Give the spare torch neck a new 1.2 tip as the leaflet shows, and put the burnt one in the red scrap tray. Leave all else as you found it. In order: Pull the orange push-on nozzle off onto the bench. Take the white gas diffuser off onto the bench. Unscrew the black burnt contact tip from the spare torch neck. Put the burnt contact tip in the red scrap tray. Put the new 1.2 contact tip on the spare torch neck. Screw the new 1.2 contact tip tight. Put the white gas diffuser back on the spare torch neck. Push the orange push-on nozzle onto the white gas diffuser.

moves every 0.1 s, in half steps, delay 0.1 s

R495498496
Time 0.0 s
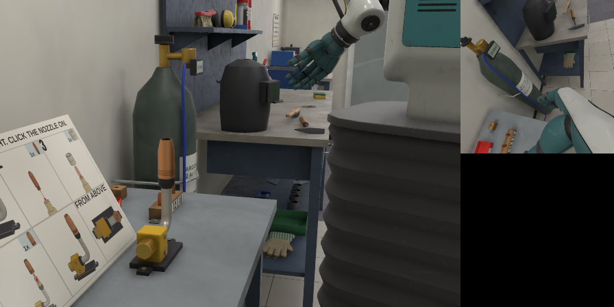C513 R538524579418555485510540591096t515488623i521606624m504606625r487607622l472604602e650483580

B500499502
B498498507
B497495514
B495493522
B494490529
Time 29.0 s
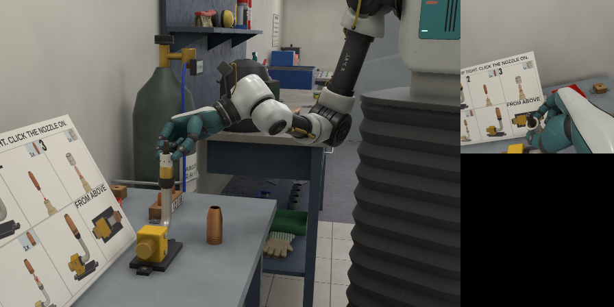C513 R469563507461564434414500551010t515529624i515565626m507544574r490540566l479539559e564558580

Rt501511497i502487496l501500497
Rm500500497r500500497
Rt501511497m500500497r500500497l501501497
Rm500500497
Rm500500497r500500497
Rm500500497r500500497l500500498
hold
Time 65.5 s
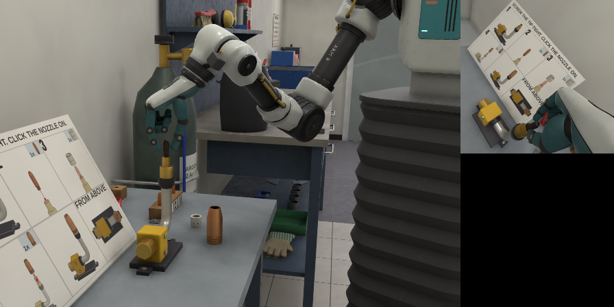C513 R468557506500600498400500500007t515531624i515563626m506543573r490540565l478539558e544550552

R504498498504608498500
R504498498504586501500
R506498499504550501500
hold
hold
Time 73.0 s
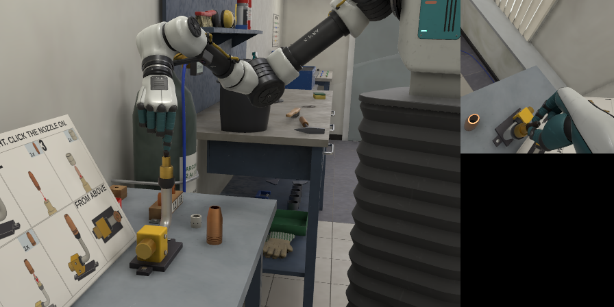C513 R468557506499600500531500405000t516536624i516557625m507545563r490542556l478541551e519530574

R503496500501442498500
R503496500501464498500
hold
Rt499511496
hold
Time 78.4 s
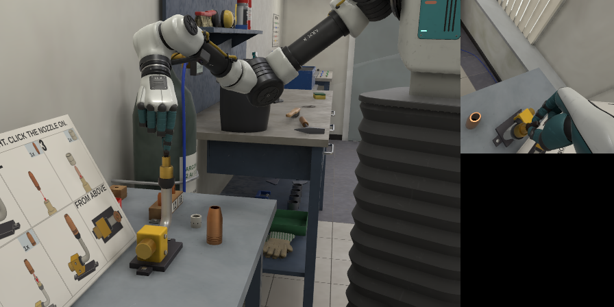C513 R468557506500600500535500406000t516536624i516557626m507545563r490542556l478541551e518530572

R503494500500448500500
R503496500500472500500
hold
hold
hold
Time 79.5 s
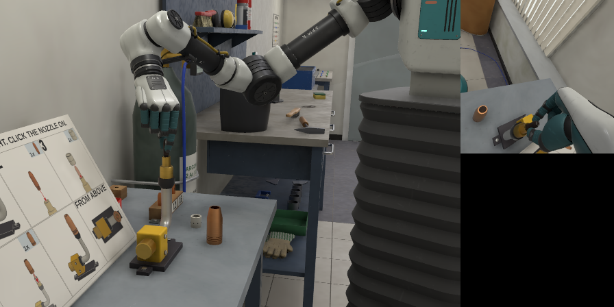C513 R468557506500600500530500404005t516532625i516560626m507545563r490542556l478541551e519531576

R504496501499602502500i499502500m500500502r500498503l501498502
R504498498499604502500t499500500m500499507r500498506l500498505
R505498496500602500500m500499505l501498505
R502498497500604500500m500498505r500500503l500499503
R501498498500608500500m499500505r500500502l500500502
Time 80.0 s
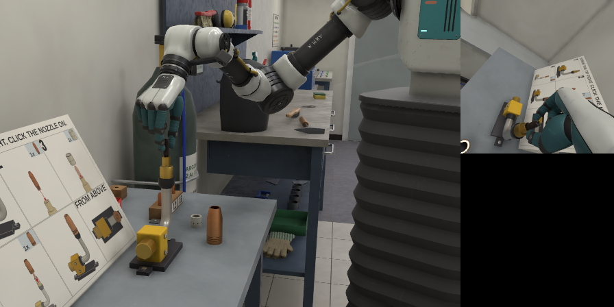C513 R468557506501600500443500418008t515530625i515563626m507544568r490540562l479539556e531541580

R501498498502608501500m499500505r500500502l500500502
R503498500503608500500m499501504
R506500499503610500500r500500502l501500502
R506500499503618500500r500500502
R504498498504612498500m500500501r500500502
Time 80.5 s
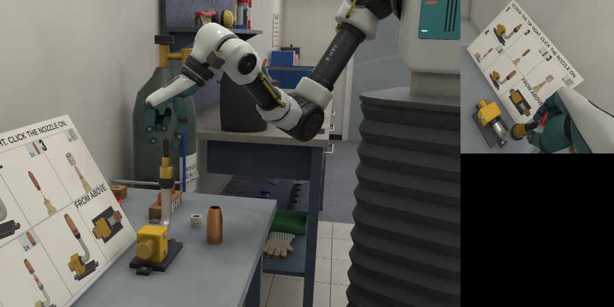C513 R468557507500600498400500500008t515530625i515563626m506544573r490540564l479539558e545550549

R504496498504600498500l500500501
R504498498503568500500
R506498499503532500500
hold
hold
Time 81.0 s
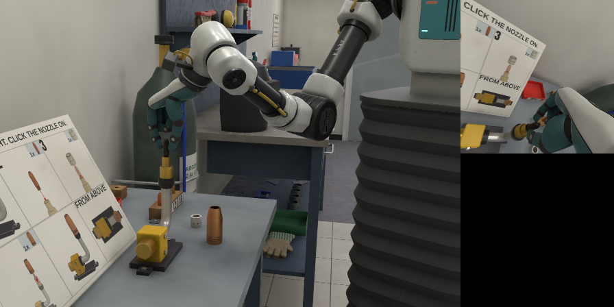C513 R468557506500600500418500558008t515530625i515563626m506543574r490540566l478539560e545546536

R503496500500500500500
hold
Rt500506500i501494500
hold
Rt500506500i501493500
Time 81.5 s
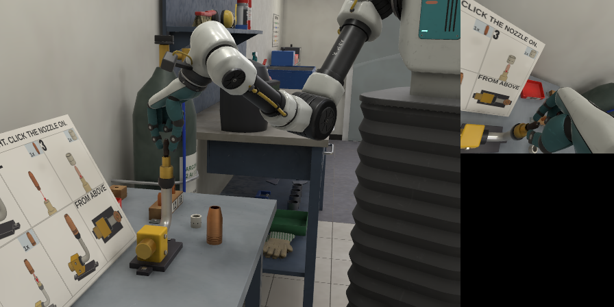C513 R468557506500600500418500558004t515533625i516561626m506543574r490540566l478539560e544545536

Rt500501500i501493500
R504496501500496500500t500505498i500495498
R503496500500482500500t501512496i502489495m500500498r500500498l500501498
R503498500500464500500t502518493i503484492m500500497r500500497l501500497
R504496501500440500500t502518494i503483493l501501497
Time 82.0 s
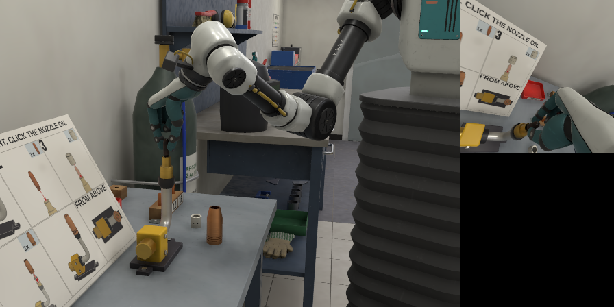C513 R468557506500600500414500551000t515535624i516557626m506544573r490540565l478539559e545547539

R504496501500422500500m500500497r500500497l501501497
R502494501500410500500m500500497r500500497
R502494501499404502500i503482493m500500497l500500498
R502496501499400502500m500500497r500500497l500500498
R503496500498400499500
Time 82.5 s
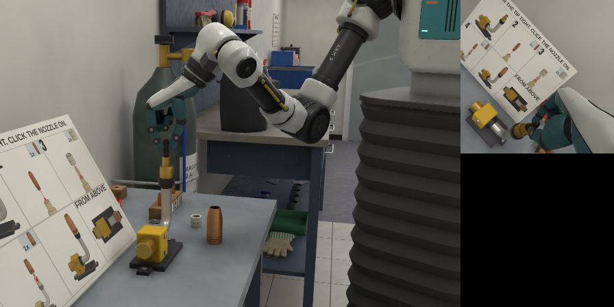C513 R468557506500600500402500480000t516536624i516557625m506544569r490540561l479540555e541550561

R503496500498398499500t500517494i503483493m500500497r500501497l500501498
R503496500498398499500
R503496500498400499500m500500497r500501498l500501498
R503496500498400499500
R503496500498400499500m500501497r500501499
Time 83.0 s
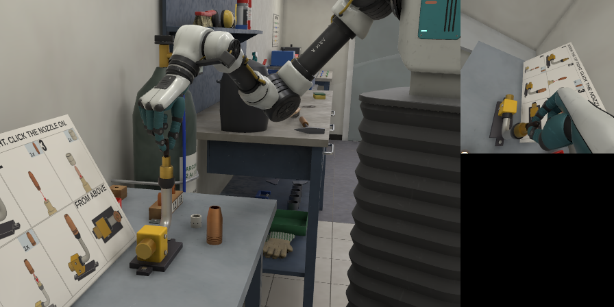C513 R468557506500600501455501411000t516536624i516557626m506544565r490541557l478541552e526536583

R500496500498402499500
R500494500498406499500
R501494498498414499500r500501499
R503496500498432499500
R503496500500452500500
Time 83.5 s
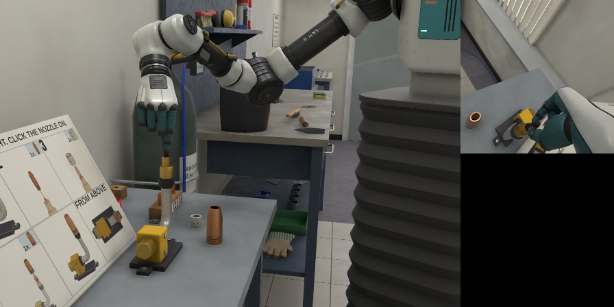C513 R468557506500600500534500406000t515536624i516557626m506545563r490542556l478541551e518530572

R503496500500474500500
R503494500
hold
hold
hold
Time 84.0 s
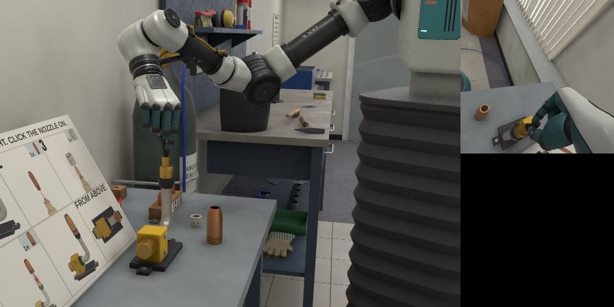C513 R468557506500600500549500413000t515536624i516557626m506545563r490542556l478541551e517529568

R503492500
R503488500
R503484500
R503484502
hold
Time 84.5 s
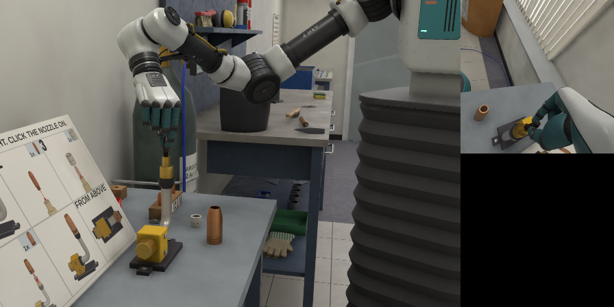C513 R468555506500600500549500413000t515536624i516557626m506545563r490542556l478541551e516528568

hold
R504496498
hold
R502496501501504498500
R490494510508520496500
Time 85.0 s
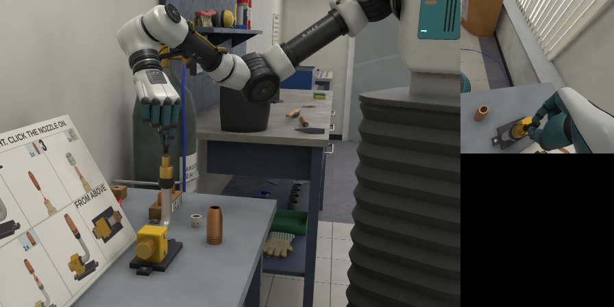C513 R468554506500600500548500412000t515536624i516557626m506545563r490542556l478541551e516528568

R478492519513540492500
R468490526518558489500
R460494533520568487500
R455498536518574489500
R457502538514576491500
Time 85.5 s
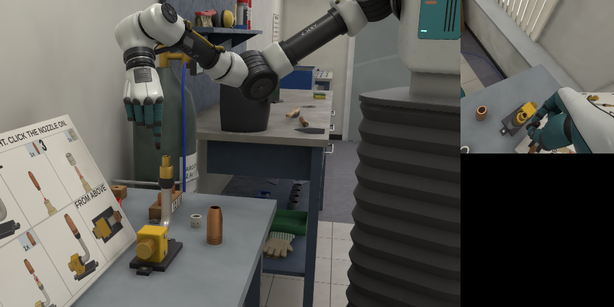C513 R460553512512599511506510401000t515536624i516557626m506545563r490542556l478541551e515526572

R457506540513576492500
R456508542511576496500
R456512542508578496500
R457514540504578498500t499516494i503482493r499501500
R458518543499578502500
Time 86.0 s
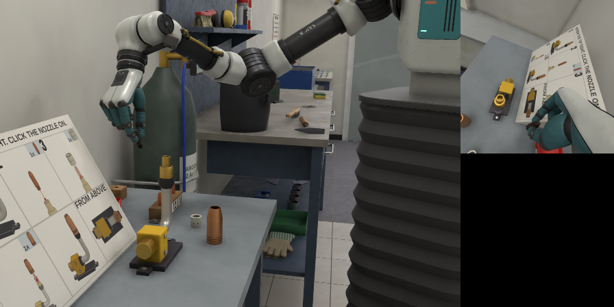C513 R449556523525596507443520420000t515536624i516557626m506545563r490542556l478541551e516525580

R456520545496578505500
R458520546494576505500
R458524546491578506500t503516494
R458526546488578509500
R456530545486578512500
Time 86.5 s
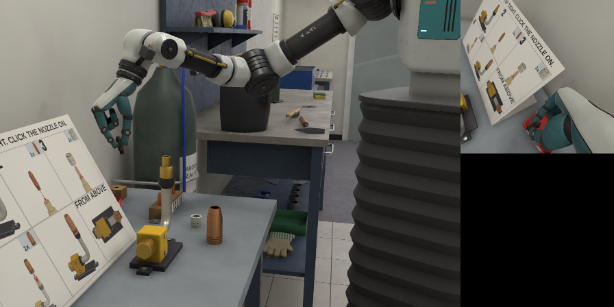C513 R436563534520597485405515474000t513536624i516557626m506545563r489543556l478541551e520527590

R458532543485576514500
R459538542482576514500
R461546538484574515500
R466558532484574515500
R476574525480574520500
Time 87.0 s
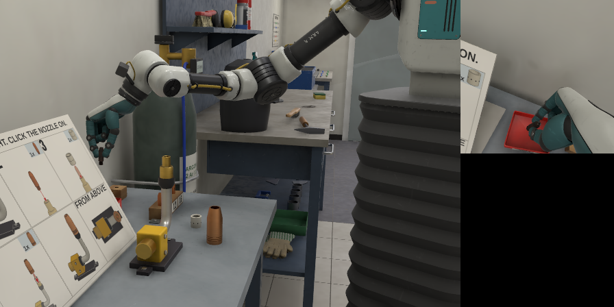C513 R424573544491594467408505538000t514536624i516557626m506545563r489543556l478541551e525534586

R486582515478566526500
R498574506478550526500
R504554501482532521500
R506528499490516513500
hold
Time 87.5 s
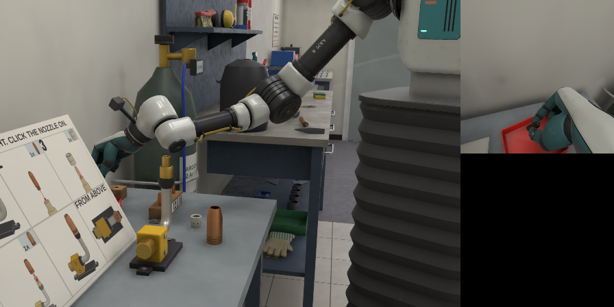C513 R420590547459583462433500574000t514536624i516557626m506545563r489543556l478541551e532543578

R503496500499502502500t504517494
hold
R503496500
R503500500
R506520499
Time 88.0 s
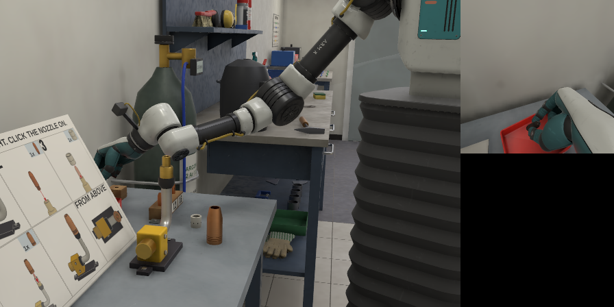C513 R420591547457582462434500575000t515536624i516557626m506545563r489543556l478541551e532543577

R507538500
R508546499
R507542500
R506532499
R503518500
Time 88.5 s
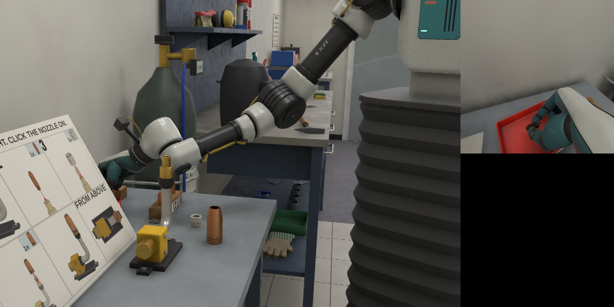C513 R421601547457582462434500575000t515536624i516557626m506545563r489543556l478541551e533544572

R503506500
hold
R503496500
hold
Rt502512496i502488495
Rt501503499i501496499
Rt500499500i500501500
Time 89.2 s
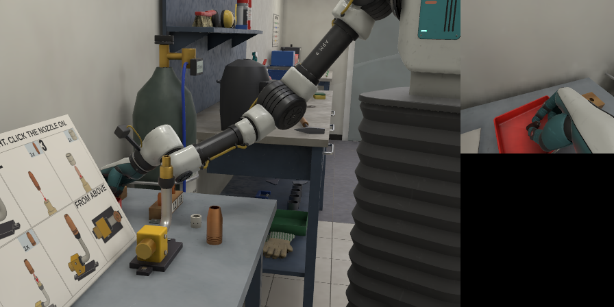C513 R421603547457582462434500575000t515536624i516557625m506545563r489543556l478541551e533544571

Rt500497500i500503500
Rt500495500i499506500m500500501
Rt500489500i499512499m500500502r500500503l500499504
Rt500492500i499509500m500499507r500498506l500499503
Rt500496500m500499504r500499504l501498506
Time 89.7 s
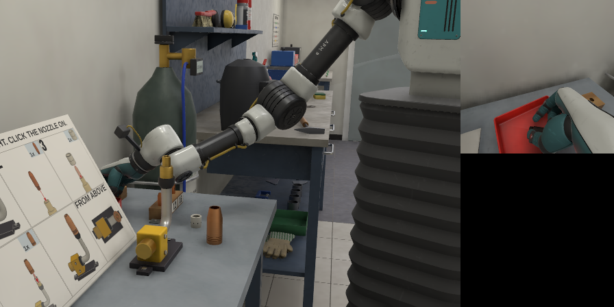C513 R421603547457582462434500575013t515527624i515566625m506545564r489543558l478541553e533544571

Rm500499507r500498506
Ri500499500m500500505l500500503
Rm500500505l500500502
Rr500500502
R503490500m500500502
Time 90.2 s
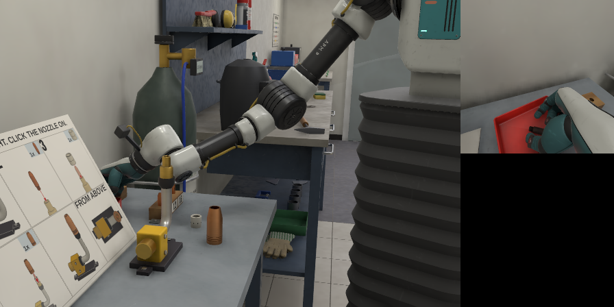C513 R421603547457582462434500575016t515525624i515569626m506544573r490540565l478539558e533544571

R502472501l501500501
R503452502503500500500
R510438503508496493500
R522434507514492488500
R546444515520488483500
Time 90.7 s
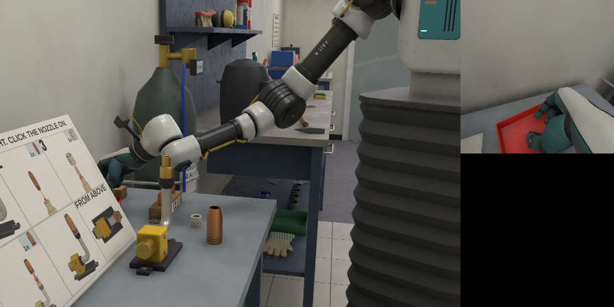C513 R422594548460584464433499574016t515525624i515569626m506543574r490541566l479539559e533543579

R570460523523484480500
R587476528525484476500
R594484531528482476500
R597488530528482476500
R594488528528484476500
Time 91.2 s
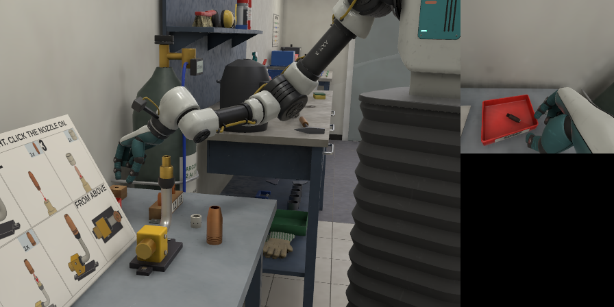C513 R442587555480596480423497564016t515525624i515569626m506543574r490541566l479539559e538541598

R588492526525486476500
R576500522523486480500
R553516512518488483500
R529526504514492488500
R513520500509496492500
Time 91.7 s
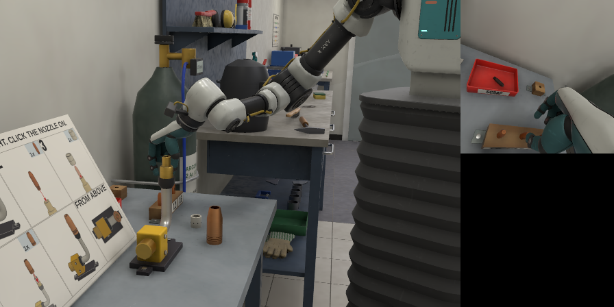C513 R461588561498600497416499554016t515525624i515569626m506543574r490541566l479539559e543540604

hold
hold
R500498500
R500502500t500501500i500499500
R501516498t501506499i501494499m500500499r500500499l500500499
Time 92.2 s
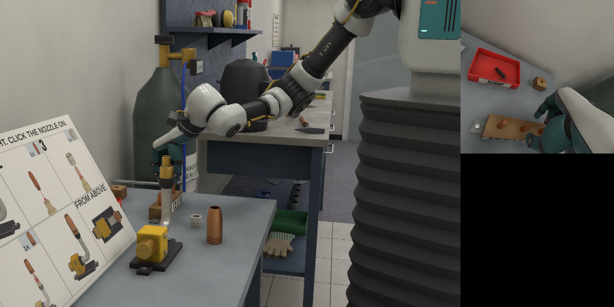C513 R462590561500600500415500553016t515525624i515569626m506543574r490541566l479539559e543541603

R501530496t500501500i500499500m500500501r500499500l501500500
R501536498t501506499i501493499m500500499r500500499l500500499
R501530498t500499500i499500500m500500501r500500501l500500501
R501516498t500506499i500493499m500500499r500500499l500500499
R501504498t499498501i499502501m500500501r500500501l500500501
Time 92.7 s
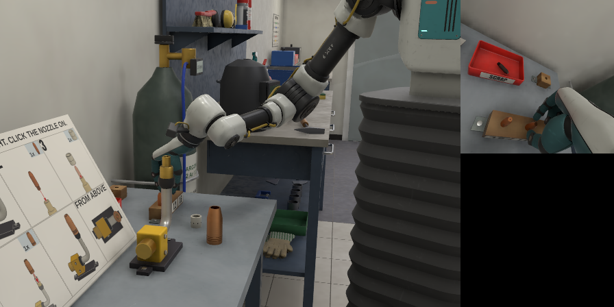C513 R462598561501600500415500553009t516530624i516564625m506543574r490540566l478539559e546545599

hold
hold
Rt500505500i501494500
hold
Rt500506500i501493500l501500500
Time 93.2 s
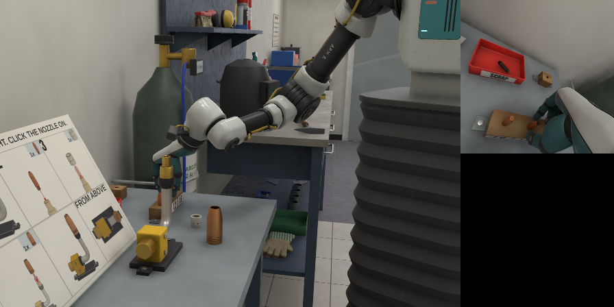C513 R462598561500600500415500553007t515531625i515562626m507543575r490540566l478539560e546545599

Rt500505500i501494500
Rt500502500i500499500
Rt501505498i501493497m500500499r500500499l500500499
Rt501510496i502488495m500500497r500500497l500500497
Rt501514495i502484494
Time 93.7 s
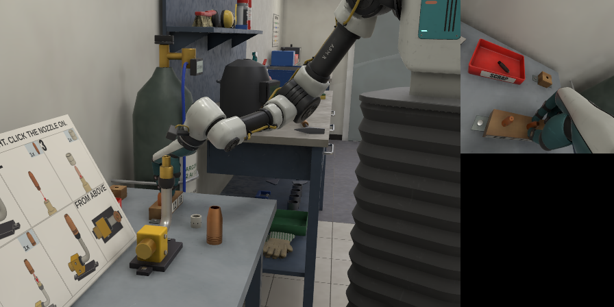C513 R462598561500600500415500553001t515535624i516558626m506543574r490540566l479539559e546545599

Ri502486495m500500497r500500497
Rm500500497r500500497l501501498
Rm500500497l501501498
Rt502514495m500500497r500500497l501501498
R501494498m500500497r500500497l500500498
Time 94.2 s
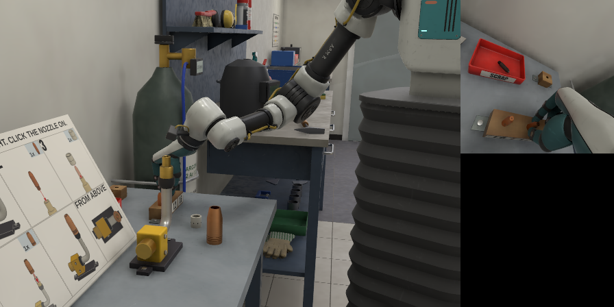C513 R462598561500600500415500553000t515535624i516556625m507544569r490540561l479540555e546545599

R501482498
R501468498501496498500m500500497r500501497l500500498
R501456496501486488500
R500446493504472478500m500500497r500501498l500501498
R500430483506456465500
